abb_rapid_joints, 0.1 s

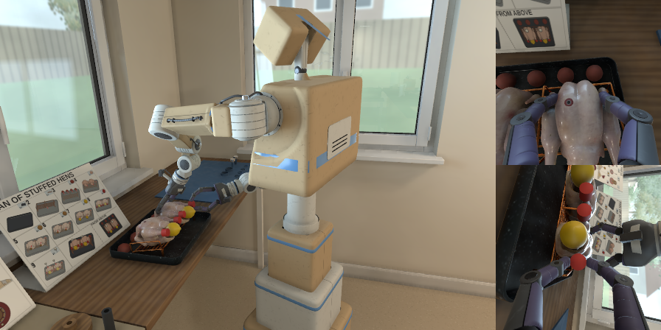R joints 17 5 -57 74 -1 -3 20, 428 98 94, 59 77 -24, 18 16 97, 23, tips 0 -20 147, 0 19 147. L joints 87 7 -123 81 -58 -32 -85, 513 186 92, 53 17 -83, 32 -95 1, 61, tips 0 39 145, 0 -38 146. Torso joints 589. Base. Camera -462 961 659, 55 -77 -32, -82 -58 -3
T_ROB_R: MoveAbsJ [17.2,5.4,-57.2,74.2,-0.9,-3.1,19.7], vmax, fine, tool0;
T_ROB_R: g_MoveTo 22.9;
T_ROB_R: Set_thumb [0.0,-20.2,146.7];
T_ROB_R: Set_index [0.0,19.3,146.6];
T_ROB_L: MoveAbsJ [87.1,7.2,-123.4,81.1,-58.2,-32.1,-85.4], vmax, fine, tool0;
T_ROB_L: g_MoveTo 60.8;
T_ROB_L: Set_thumb [0.0,39.4,145.3];
T_ROB_L: Set_index [0.0,-37.9,146.0];
Set_torso [588.8];
Set_base [0.0,0.0,0.0];

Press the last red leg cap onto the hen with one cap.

T_ROB_R: MoveAbsJ [16.1,6.4,-57.3,76.8,-0.6,-4.2,19.4], vmax, fine, tool0;
T_ROB_R: g_MoveTo 7.8;
T_ROB_R: Set_thumb [0.0,-16.8,145.5];
T_ROB_R: Set_index [0.0,16.7,146.1];
T_ROB_L: MoveAbsJ [86.9,7.1,-123.4,80.9,-58.3,-32.0,-85.2], vmax, fine, tool0;
T_ROB_L: g_MoveTo 45.8;
T_ROB_L: Set_thumb [0.0,6.7,135.6];
T_ROB_L: Set_index [0.0,8.3,128.0];
Set_base [0.0,0.1,0.0];
